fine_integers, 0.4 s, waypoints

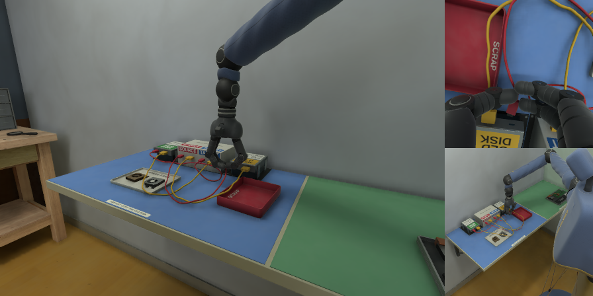R 642 -500 64, -2 1 -100, 40 91 0, 0, tips 0 -13 159, 15 2 159, -15 11 161. Base. Camera -88 -477 332, 97 -2 -26, -1 -100 2
64159,-49973,6393,-6441,-30570,-111,0,0,-1302,15875,1517,248,15907,-1517,1058,16056,0,0,0

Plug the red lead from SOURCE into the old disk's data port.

65665,-50693,4708,-5184,-30841,-146,0,0,-552,15478,1517,-202,15657,-1517,158,15657,0,2,0
